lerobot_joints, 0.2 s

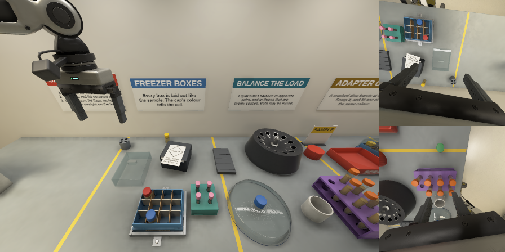R joints 128 82 -121 82 -78 99 70, 382 -509 198, -4 13 -99, -94 -35 -1, 49. L joints -28 130 42 102 125 -89 36, 401 287 312, 0 0 -100, 0 100 0, 110. Torso joints 407. Base. Camera 128 11 480, 83 10 -55, 12 -99 0
{"right_j1.pos": 127.6, "right_j2.pos": 81.5, "right_j3.pos": -121.3, "right_j4.pos": 82.5, "right_j5.pos": -78.2, "right_j6.pos": 98.8, "right_j7.pos": 70.4, "right_grip.pos": 44, "left_j1.pos": -27.7, "left_j2.pos": 129.9, "left_j3.pos": 42.1, "left_j4.pos": 102.1, "left_j5.pos": 125.4, "left_j6.pos": -89.1, "left_j7.pos": 35.6, "left_grip.pos": 100, "t1.pos": 407.2, "forward.pos": 0.0, "left.pos": 0.0, "turn_left.pos": 0.0}

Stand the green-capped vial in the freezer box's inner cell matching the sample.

{"right_j1.pos": 120.3, "right_j2.pos": 78.7, "right_j3.pos": -122.6, "right_j4.pos": 68.6, "right_j5.pos": -78.2, "right_j6.pos": 92.4, "right_j7.pos": 60.5, "right_grip.pos": 44, "left_j1.pos": -27.8, "left_j2.pos": 130.0, "left_j3.pos": 42.1, "left_j4.pos": 102.1, "left_j5.pos": 125.4, "left_j6.pos": -89.1, "left_j7.pos": 35.6, "left_grip.pos": 100, "t1.pos": 407.2, "forward.pos": 0.0, "left.pos": 0.0, "turn_left.pos": 0.0}
